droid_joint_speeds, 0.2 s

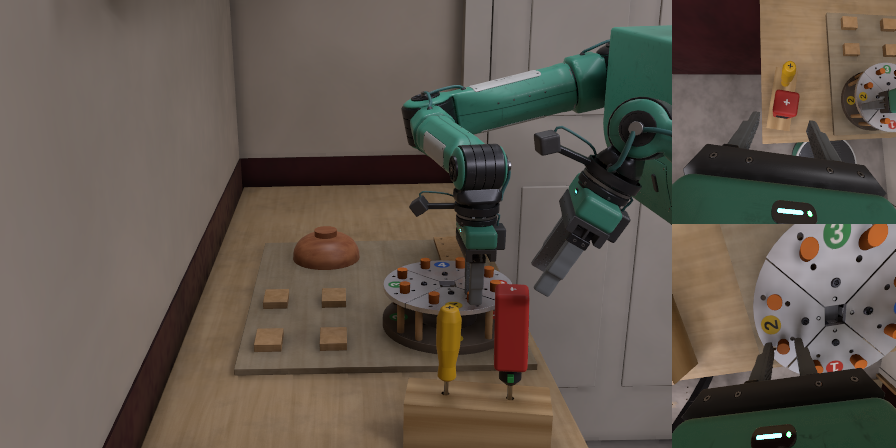R joints 79 1 -90 95 -102 91 -82, 457 140 106, 1 1 -100, -6 -100 -1, 31. L joints 123 99 -111 136 83 -75 24, 435 415 252, 47 -12 -87, -25 -97 0, 70. Torso joints 692. Base. Camera 743 1322 635, -5 -95 -32, -100 6 -2

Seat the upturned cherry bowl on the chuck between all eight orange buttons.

[0.10, 0.01, 0.09, 0.04, 0.11, 0.09, 0.02, 0.68, 0.00, 0.00, 0.00, 0.00, 0.00, 0.00, 0.00, 0.36, 0.000, 0.000, 0.000, 0.00]
